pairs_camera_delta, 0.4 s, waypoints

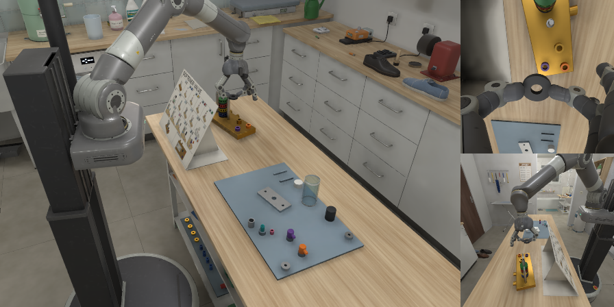R 13 -256 1682, -6 84 54, 93 -15 35, 32, tips 0 -29 158, 30 94 176, 0 26 161, -30 94 176. Base. Camera 936, 0 -82 -57

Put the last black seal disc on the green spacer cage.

position x=-45 y=-61 z=+97 rotation rx=-0.3 ry=-11.7 rz=-7.7 grip=-15 thumb thumb_x=+0 thumb_y=+17 thumb_z=-10 index index_x=+0 index_y=+0 index_z=+0 middle middle_x=+0 middle_y=-26 middle_z=-14 ring ring_x=+0 ring_y=+0 ring_z=+0 | base forward=+0 left=+0 turn_left=+0.0
